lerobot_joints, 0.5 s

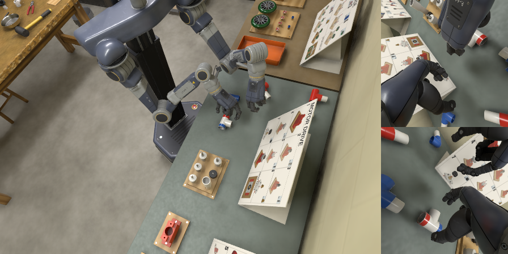R joints -22 29 -29 101 -16 -100 18, 447 33 76, 10 -26 -96, 93 36 0, 77, tips 15 1 125, 24 93 125, 6 93 125, -10 40 67, -21 39 60. L joints 5 48 -15 90 25 -113 -57, 533 144 141, 17 37 -91, -31 90 31, 55, tips 15 -12 124, 24 -82 125, 6 -83 125, -10 -40 66, -21 -39 59. Torso joints 558. Base. Camera 886 -389 1072, -45 22 -87, 68 72 -16
{"right_j1.pos": -21.9, "right_j2.pos": 29.4, "right_j3.pos": -29.4, "right_j4.pos": 101.0, "right_j5.pos": -16.0, "right_j6.pos": -99.6, "right_j7.pos": 18.1, "right_grip.pos": 80, "right_thumb_x.pos": 15.2, "right_thumb_y.pos": 1.2, "right_thumb_z.pos": 124.7, "right_index_x.pos": 23.6, "right_index_y.pos": 92.9, "right_index_z.pos": 125.5, "right_middle_x.pos": 6.1, "right_middle_y.pos": 92.7, "right_middle_z.pos": 125.4, "right_ring_x.pos": -9.6, "right_ring_y.pos": 40.4, "right_ring_z.pos": 66.6, "right_little_x.pos": -20.9, "right_little_y.pos": 39.3, "right_little_z.pos": 59.7, "left_j1.pos": 5.0, "left_j2.pos": 48.0, "left_j3.pos": -15.1, "left_j4.pos": 89.9, "left_j5.pos": 24.7, "left_j6.pos": -112.9, "left_j7.pos": -56.9, "left_grip.pos": 58, "left_thumb_x.pos": 15.1, "left_thumb_y.pos": -11.8, "left_thumb_z.pos": 124.4, "left_index_x.pos": 23.7, "left_index_y.pos": -81.8, "left_index_z.pos": 125.3, "left_middle_x.pos": 5.9, "left_middle_y.pos": -82.6, "left_middle_z.pos": 125.3, "left_ring_x.pos": -9.7, "left_ring_y.pos": -39.9, "left_ring_z.pos": 65.7, "left_little_x.pos": -21.0, "left_little_y.pos": -39.3, "left_little_z.pos": 59.4, "t1.pos": 557.5, "forward.pos": 0.0, "left.pos": 0.0, "turn_left.pos": 0.0}

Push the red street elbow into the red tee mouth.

{"right_j1.pos": -21.8, "right_j2.pos": 28.9, "right_j3.pos": -29.4, "right_j4.pos": 101.0, "right_j5.pos": -16.0, "right_j6.pos": -98.9, "right_j7.pos": 18.4, "right_grip.pos": 80, "right_thumb_x.pos": 15.2, "right_thumb_y.pos": 1.3, "right_thumb_z.pos": 124.9, "right_index_x.pos": 23.6, "right_index_y.pos": 92.6, "right_index_z.pos": 124.7, "right_middle_x.pos": 6.1, "right_middle_y.pos": 92.8, "right_middle_z.pos": 125.4, "right_ring_x.pos": -9.6, "right_ring_y.pos": 40.4, "right_ring_z.pos": 65.6, "right_little_x.pos": -20.6, "right_little_y.pos": 39.3, "right_little_z.pos": 59.7, "left_j1.pos": 22.6, "left_j2.pos": 56.2, "left_j3.pos": -37.8, "left_j4.pos": 80.0, "left_j5.pos": 52.9, "left_j6.pos": -115.5, "left_j7.pos": -85.1, "left_grip.pos": 59, "left_thumb_x.pos": 15.2, "left_thumb_y.pos": -11.1, "left_thumb_z.pos": 124.4, "left_index_x.pos": 23.7, "left_index_y.pos": -82.9, "left_index_z.pos": 125.3, "left_middle_x.pos": 5.9, "left_middle_y.pos": -82.9, "left_middle_z.pos": 125.3, "left_ring_x.pos": -9.8, "left_ring_y.pos": -40.0, "left_ring_z.pos": 65.4, "left_little_x.pos": -20.6, "left_little_y.pos": -39.3, "left_little_z.pos": 59.7, "t1.pos": 556.9, "forward.pos": 0.0, "left.pos": 0.0, "turn_left.pos": 0.0}
